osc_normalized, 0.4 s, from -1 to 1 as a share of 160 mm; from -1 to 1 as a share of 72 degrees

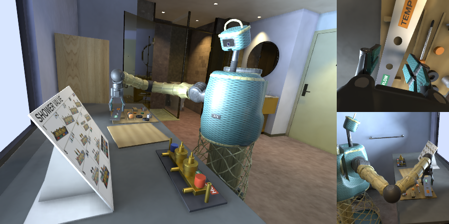R 536 -590 57, 0 0 -100, -79 62 0, 69. Base. Camera 1194 411 364, -75 -61 -25, -65 76 9

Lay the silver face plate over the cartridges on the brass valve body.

[-0.005, 0.000, -0.131, 0.000, 0.000, 0.003, -0.22, 0.000, 0.000, 0.000]
